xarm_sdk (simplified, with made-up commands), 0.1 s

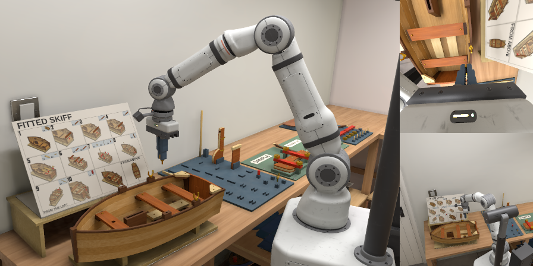R 571 17 235, 0 0 -100, 90 -43 0, 4. Camera 46 1097 698, 33 -89 -30, -93 -36 4
arm.set_servo_cartesian([571.5, 16.9, 234.8, 179.9, 0.1, 64.5])
arm.set_gripper_position(28)

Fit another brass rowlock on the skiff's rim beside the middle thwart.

arm.set_servo_cartesian([600.3, 64.6, 240.5, 179.9, 0.0, 64.7])
arm.set_gripper_position(0)
